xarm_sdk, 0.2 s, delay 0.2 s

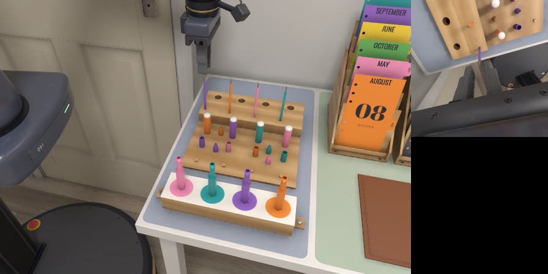R 464 206 151, 0 0 -100, -16 -99 0, 19. Base. Camera 535 -436 537, -8 72 -69, 100 10 -2
arm.set_servo_cartesian([464.1, 206.4, 150.6, 179.9, 0.0, -9.4])
arm.set_gripper_position(147)
base.move(0.0, 0.0, 0.0)

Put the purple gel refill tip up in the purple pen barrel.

arm.set_servo_cartesian([464.7, 205.1, 149.1, 180.0, 0.0, -9.4])
base.move(-0.2, 0.0, 0.0)
